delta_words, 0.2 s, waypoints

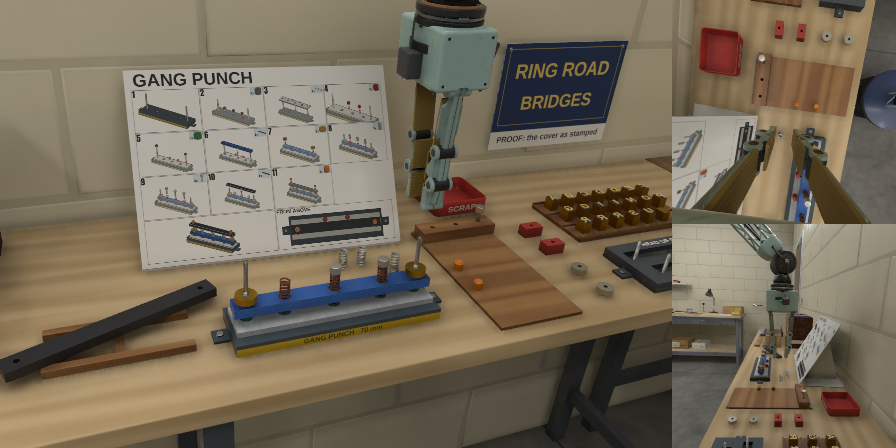R 156 388 842, 0 100 1, 35 1 -94, 32. Camera 533, 3 48 88, 100 -6 0

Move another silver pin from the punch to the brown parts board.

R left 38 up 8 near 39 tipnear 1
